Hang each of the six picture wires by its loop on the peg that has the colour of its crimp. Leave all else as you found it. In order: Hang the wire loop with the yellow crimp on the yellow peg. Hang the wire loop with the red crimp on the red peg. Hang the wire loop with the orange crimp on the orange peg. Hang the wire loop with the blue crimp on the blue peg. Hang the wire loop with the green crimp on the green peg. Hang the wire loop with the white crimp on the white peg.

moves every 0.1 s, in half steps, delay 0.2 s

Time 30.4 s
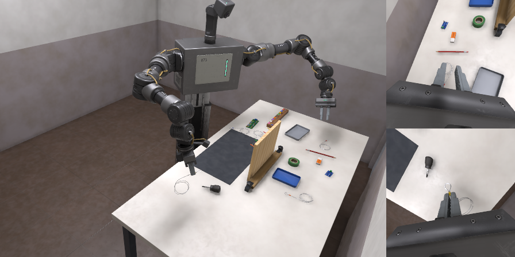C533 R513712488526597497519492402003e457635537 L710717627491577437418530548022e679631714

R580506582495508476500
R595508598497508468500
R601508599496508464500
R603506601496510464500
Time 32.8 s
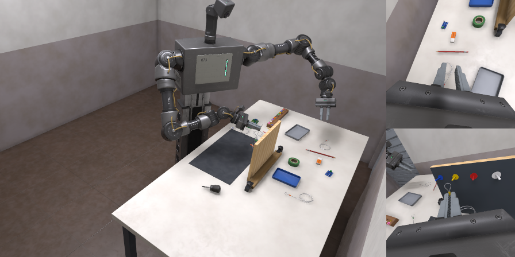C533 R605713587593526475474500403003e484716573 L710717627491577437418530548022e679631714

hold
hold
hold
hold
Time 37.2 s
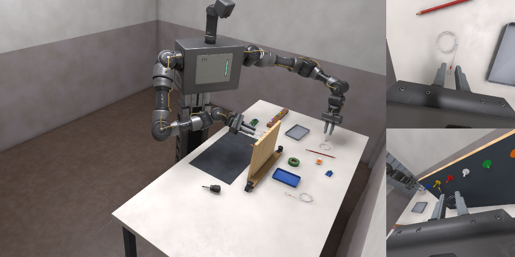C533 R593711573593529477467536413022e469710564 L725745632497599485435510576022e686659683

R422482417558522501500 L502502504
R422482415558526503500
R422480408558530505500
R422482406558534507500
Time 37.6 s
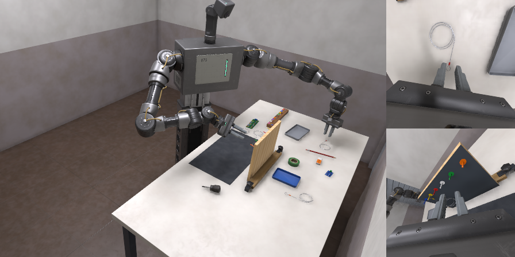C533 R577707558590536477458566438022e452694553 L726748633500600499440501580022e686661674

R419480398558540509500
R419480394559548511500 L500498502
R419478390557554513500e479404477
R419476386553560514500e493408478 L500500502
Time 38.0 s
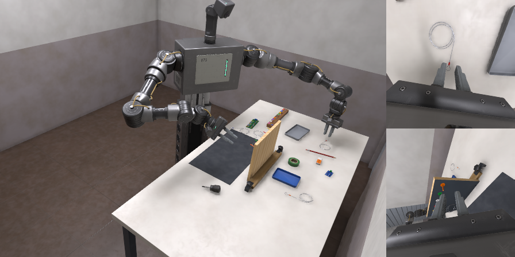C533 R561703539583550474445581480022e440675547 L726748633500600500440500580022e686661674

R417476384545564516500e505416480
R417478386539564518500e513424479
R421476392531560517500
R428478405523552515500
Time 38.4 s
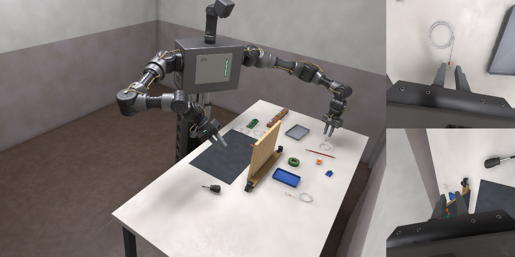C533 R545699517566567465441574531022e437657543 L726748634500600500440500580022e686661674

R443482431513538511500
R458488450506524508500
R477494471502512504500
R487498485502506502500
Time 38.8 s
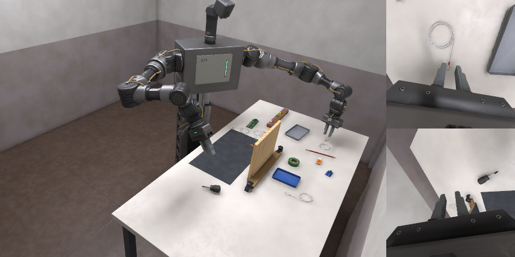C533 R530694498545579458451561562022e440647541 L726748633500600500440500580022e686661674

R496500494
hold
hold
hold
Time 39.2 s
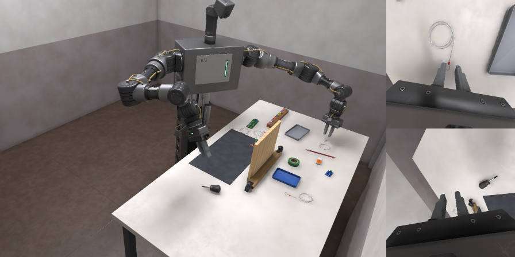C533 R527693494541580457454559566022e441645540 L726748633500600500440500580022e686661674

L504520500500494500500
L508542502500490500500
L506554502500490500500
L504548500500494500500
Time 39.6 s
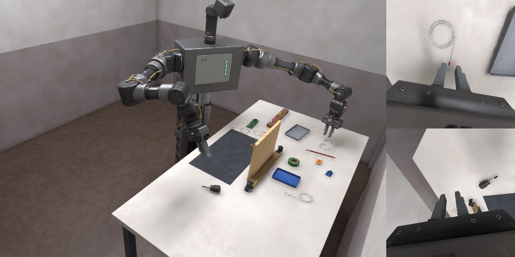C533 R527693494541580457454559566022e441645540 L727750634500600500438500578022e686662674

L502534500
L500520500
L500508500
hold
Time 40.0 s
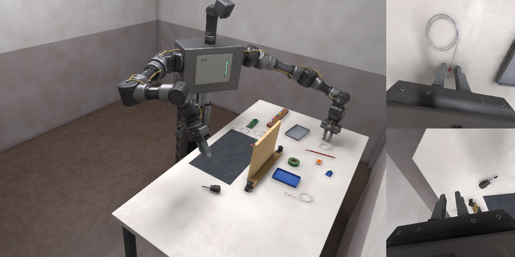C533 R527693494541580457454559566022e441645540 L728759634500600500435500576022e684667669

L500500498
L500500498500500500478
R498500500
hold
R500500500500502500500
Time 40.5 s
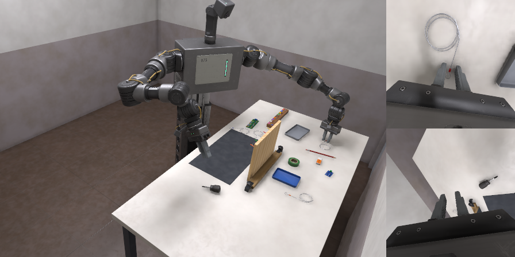C533 R527693494541580457454559566022e441645540 L728760634500600500435500576022e684668669

hold
hold
hold
hold
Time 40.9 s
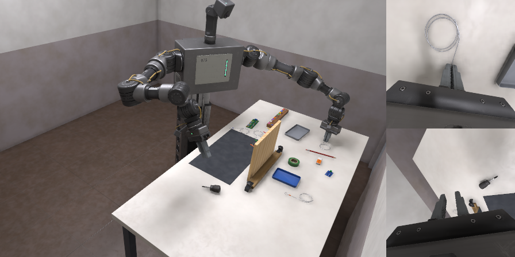C533 R527693494541580456455559567022e441645540 L728760633500600500435500576003e684668668

L500476502
L498450498498500500500
L489428484492504506500e509458524
L472424465485508513500e509458520
L449432430477514515500e511460514
